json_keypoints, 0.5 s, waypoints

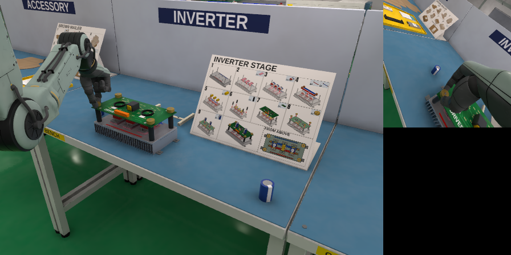R 490 262 123, 4 3 -100, 87 49 5, 7, tips 18 38 148, 21 74 150, 8 54 76, -13 52 68. Base. Camera -118 -542 517, 74 49 -46, 55 -84 0
{"arm": {"points": [485.2, 258.4, 243.3, 478.2, 254.8, 122.8, 501.8, 268.2, 124.1], "thumb": [18.3, 37.6, 147.8], "index": [21.3, 73.9, 150.0], "middle": [8.4, 53.8, 76.2], "ring": [-13.4, 52.0, 67.7]}, "base": [0.0, 0.0, 0.000]}

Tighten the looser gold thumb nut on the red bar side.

{"arm": {"points": [485.7, 259.2, 242.2, 481.5, 257.6, 121.9, 500.4, 264.1, 122.8], "thumb": [26.4, 77.6, 129.8], "index": [29.3, 32.9, 129.1], "middle": [8.3, 53.8, 76.1], "ring": [-13.4, 51.7, 68.2]}}
